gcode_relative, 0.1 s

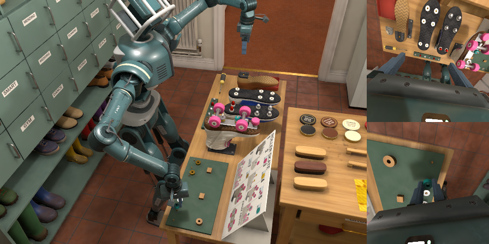R 296 -498 55, 0 0 -100, -93 -38 0, 22. L 472 222 435, 0 0 -100, 0 -100 0, 110. Base. Camera 624 -1265 1257, -24 71 -66, 96 27 -7

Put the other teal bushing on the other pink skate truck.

T1 G91 G1 X4.4 Y15.8 Z17.1 A-0.1 B0.0 C3.0 S1.2
